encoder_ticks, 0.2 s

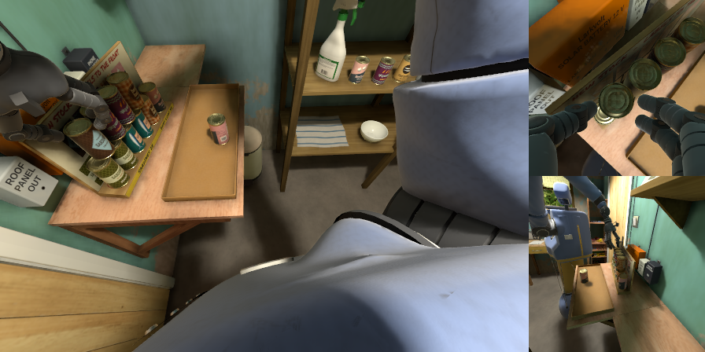R joints 142 3 -107 124 -57 12 -72, 558 187 212, 41 9 -91, 26 -97 2, 53, tips 0 -38 177, 15 37 178, -15 37 178. Torso joints 547. Base. Camera 118 -31 499, 49 -23 -84, -42 -91 0
3668,2077,835,3456,1396,2187,1225,53,0,-38,177,15,37,178,-15,37,178,547,0,0,2048

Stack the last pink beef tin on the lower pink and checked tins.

3695,2084,840,3459,1372,2221,1300,54,0,-39,176,15,37,178,-15,37,178,548,0,0,2048
